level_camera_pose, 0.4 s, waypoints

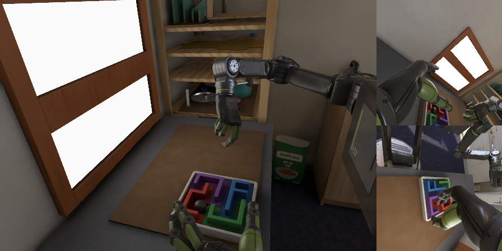R 85 401 677, -37 93 8, 36 22 -91, 41, tips 15 19 124, 23 74 125, 6 74 125, -10 40 66, -21 39 60. L 25 287 267, -6 4 100, 100 8 6, 96, tips 15 12 123, 21 -106 124, 4 -106 125, -13 -107 122, -28 -104 102. Base. Camera 570, -3 46 89, 100 6 0
R521600419463593508536522409041t500500500i500500500m500500500r500500500l500500500 L506572317494504600600508506096t500500500i500500500m500500500r500500500l500500500 B500500500

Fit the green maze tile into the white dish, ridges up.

R520596432463591518516526405041l500499500
